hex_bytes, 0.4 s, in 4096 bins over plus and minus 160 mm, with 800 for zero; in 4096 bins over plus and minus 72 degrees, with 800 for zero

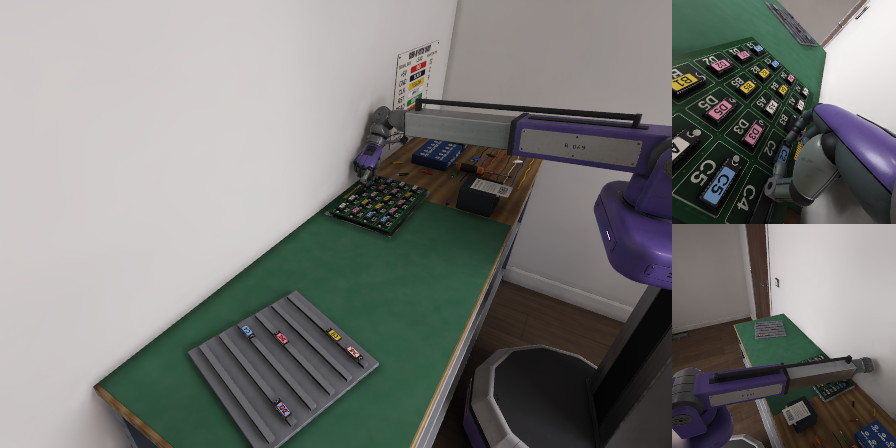R 124 634 1201, -1 100 -1, -53 -1 -85, 11, tips 17 25 104, 17 69 104, 7 32 69, -8 29 64, -17 31 56. Base. Camera 654, 1 55 83, 100 -2 0

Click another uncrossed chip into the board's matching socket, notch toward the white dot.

80C803851800800800FFF81085F7DA8117B47E1800800800800800800800800800800800800
